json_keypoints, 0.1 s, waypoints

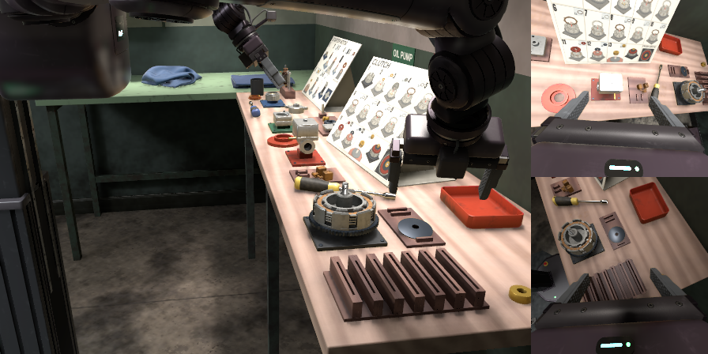R 602 -325 134, 19 50 -84, 94 -34 0, 110. L 477 308 178, 57 -28 -77, -13 -96 25, 110. Base. Camera 284 -906 388, 12 93 -36, 99 -13 -1
{"right": {"points": [580.0, -385.0, 235.6, 541.1, -302.3, 134.3, 663.3, -346.7, 134.6]}, "left": {"points": [408.1, 342.0, 270.5, 467.9, 246.0, 194.1, 485.2, 370.7, 161.7]}, "base": [0.0, 0.0, 0.000]}

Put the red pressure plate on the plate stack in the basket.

{"right": {"points": [580.1, -385.4, 235.3, 541.8, -302.4, 133.9, 663.7, -347.7, 134.2]}, "left": {"points": [408.9, 348.8, 272.5, 473.1, 259.6, 191.5, 482.1, 386.2, 163.5]}, "base": [0.4, -0.1, -0.001]}
